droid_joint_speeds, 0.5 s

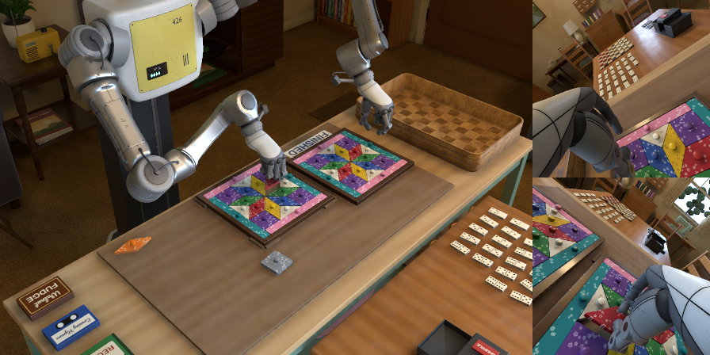R joints 48 15 -79 117 11 -108 96, 482 79 50, 3 0 -100, 100 -2 3, 1, tips 18 38 122, 19 63 123, 7 47 74, -11 44 66. L joints 101 78 -122 104 -117 33 -109, 616 369 142, 0 -1 -100, -100 -9 0, 11, tips 17 -32 122, 18 -70 124, 7 -47 80, -11 -44 71. Torso joints 709. Base. Camera 1460 -905 1092, -57 56 -60, 70 71 0

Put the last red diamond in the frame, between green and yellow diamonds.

[0.00, 0.00, 0.00, -0.01, 0.00, 0.01, 0.00, 1.00, 0.000, -0.001, 0.002, 0.001, -0.002, 0.001, 0.000, 0.000, -0.003, 0.000, 0.000, 0.000, 0.00, 0.00, 0.00, 0.00, 0.00, 0.00, 0.00, 0.89, 0.000, 0.000, 0.000, 0.000, 0.000, 0.000, 0.000, 0.000, 0.000, 0.000, 0.000, 0.000, 0.000, 0.000, 0.000, 0.000]
